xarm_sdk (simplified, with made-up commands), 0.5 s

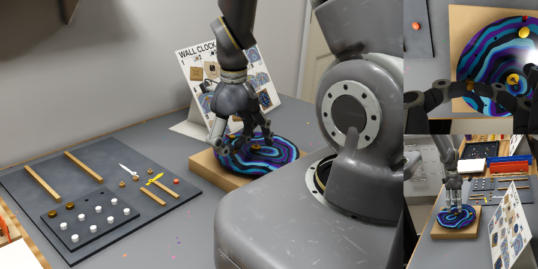R 469 -167 99, 0 -5 -100, 7 -100 5, 10, tips 0 -18 158, 30 95 176, 0 15 160, -30 95 176. Base. Camera -107 379 529, 71 -55 -44, -62 -79 -1
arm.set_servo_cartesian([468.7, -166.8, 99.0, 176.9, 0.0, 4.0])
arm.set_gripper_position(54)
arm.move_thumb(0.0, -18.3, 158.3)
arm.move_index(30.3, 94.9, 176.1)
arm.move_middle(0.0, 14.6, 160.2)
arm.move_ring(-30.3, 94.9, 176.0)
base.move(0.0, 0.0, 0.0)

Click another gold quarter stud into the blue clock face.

arm.set_servo_cartesian([468.7, -165.5, 83.6, 176.9, 0.0, 4.0])
arm.set_gripper_position(0)
arm.move_thumb(0.0, -12.3, 155.3)
arm.move_index(30.3, 94.5, 176.2)
arm.move_middle(0.0, 7.1, 157.2)
arm.move_ring(-30.3, 95.3, 175.9)
